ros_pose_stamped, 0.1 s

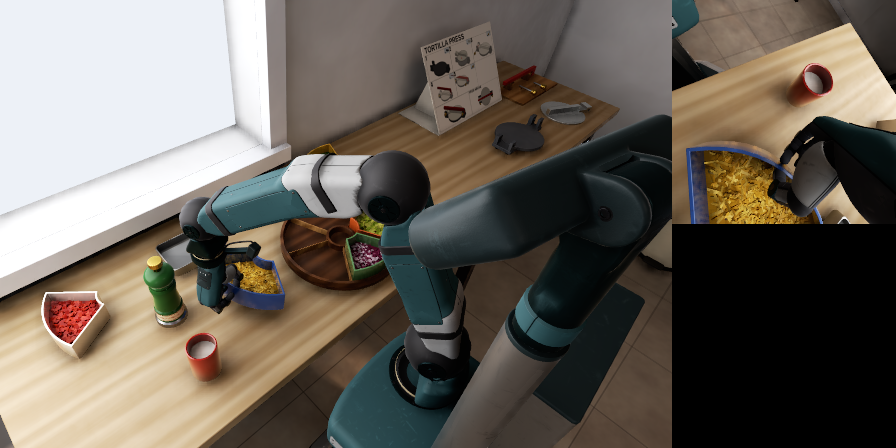R 457 151 867, 13 -59 -80, -16 78 -60, 2, tips 18 32 108, 19 55 107, 7 43 67. Camera -64 457 1645, 46 -55 -69, -72 -69 7
pose: {position: {x: 0.4570, y: 0.1510, z: 0.8669}, orientation: {x: -0.097, y: 0.943, z: -0.315, w: 0.035}}
gripper: {position: 0.0017}
thumb: {thumb_x: 0.0179, thumb_y: 0.0323, thumb_z: 0.1082}
index: {index_x: 0.0190, index_y: 0.0547, index_z: 0.1070}
middle: {middle_x: 0.0068, middle_y: 0.0434, middle_z: 0.0666}

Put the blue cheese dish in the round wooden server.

pose: {position: {x: 0.4717, y: 0.0988, z: 0.8852}, orientation: {x: 0.047, y: 0.947, z: -0.318, w: -0.015}}
gripper: {position: 0.0000}
thumb: {thumb_x: 0.0181, thumb_y: 0.0390, thumb_z: 0.1032}
index: {index_x: 0.0201, index_y: 0.0486, index_z: 0.1044}
middle: {middle_x: 0.0068, middle_y: 0.0434, middle_z: 0.0649}
